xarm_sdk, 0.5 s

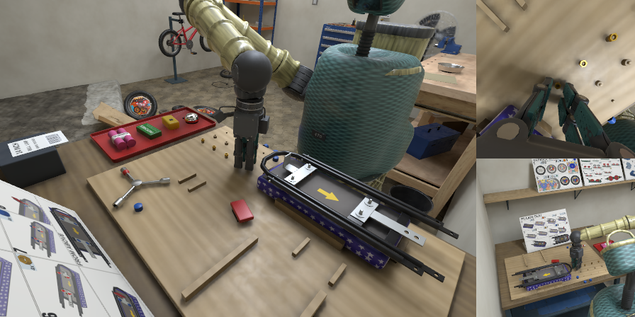R 600 30 41, -1 0 -100, -82 -57 1, 22. Camera 978 428 415, -55 -62 -56, -77 64 5
arm.set_servo_cartesian([599.7, 29.7, 40.6, 179.5, 0.1, -55.6])
arm.set_gripper_position(169)

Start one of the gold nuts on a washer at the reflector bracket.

arm.set_servo_cartesian([599.7, 29.6, 38.9, 179.5, 0.1, -55.6])
arm.set_gripper_position(63)
